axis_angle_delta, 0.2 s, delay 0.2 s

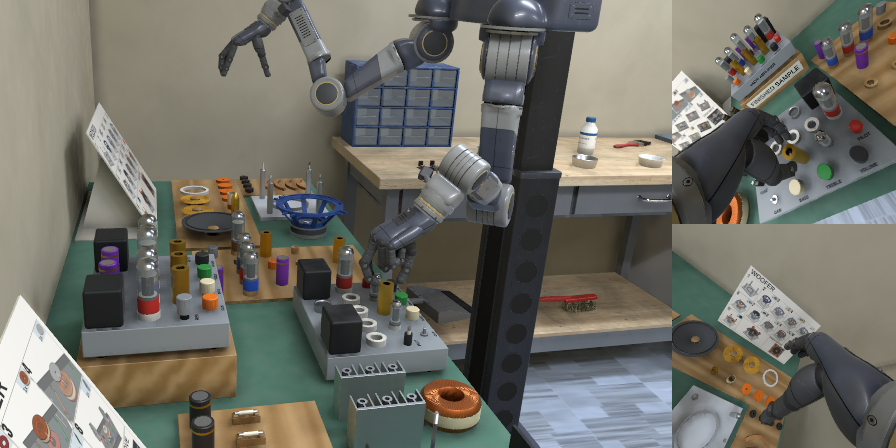R 540 -376 375, 0 0 -100, 100 0 0, 96, tips 15 -12 123, 21 106 124, 4 106 125, -13 107 122, -28 104 102. L 380 424 113, 1 -1 -100, -100 0 -1, 34, tips 14 -22 124, 24 -71 125, 7 -72 125, -10 -42 59, -22 -41 54. Base. Camera 774 1481 595, -25 -91 -33, -97 25 6

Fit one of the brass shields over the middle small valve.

right position: 0.0 0.0 0.0; thumb: 0.0 0.0 0.0
left position: 0.1 0.0 0.5; rotation: 0.66 0.74 0.12 0.9; gripper: 3.4; thumb: 0.1 -0.1 0.0; index: 0.0 0.1 0.0; middle: 0.0 0.2 0.0; ring: 0.0 0.1 0.6; little: 0.1 0.1 0.6
base: 0.0 0.0 0.0
